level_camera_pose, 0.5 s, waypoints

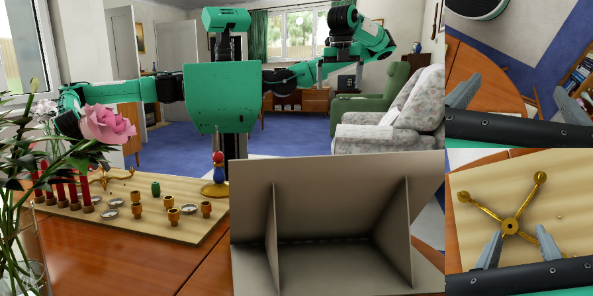R -462 342 1087, 21 88 42, 90 0 -44, 50. L 379 82 1042, 0 100 0, 99 0 -10, 110. Base. Camera 427, -1 26 97, 100 5 0
R384586522521588542590500456050 L595521511500600500599500490110 B500500500

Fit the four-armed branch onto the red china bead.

R379587523519588543591500459050
